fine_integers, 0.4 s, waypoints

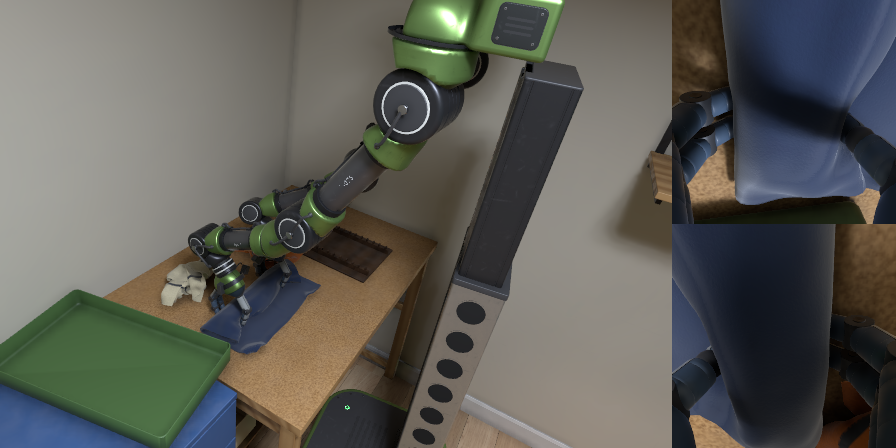R 461 -49 18, -5 1 -100, 99 -13 -5, 50, tips 0 -39 145, 12 29 146, -12 28 146. L 482 151 20, -6 1 -100, -99 14 6, 62, tips 0 41 145, 12 -38 147, -12 -38 147. Base. Camera -36 956 939, 25 -81 -52, -92 -37 13
46122,-4896,1803,-23357,-20390,513,5045,0,-3885,14534,1152,2905,14575,-1151,2835,14576,48184,15107,1967,20329,-23440,-709,6215,0,4094,14548,1151,-3834,14664,-1152,-3829,14668,0,0,0

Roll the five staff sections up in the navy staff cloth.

46690,-5032,1802,-23362,-20387,520,4740,0,-3735,14526,1151,2721,14675,-1151,2556,14676,48764,14984,1957,20336,-23446,-696,4716,0,3881,14546,1151,-3692,14659,-1151,-3569,14652,-4,4,2
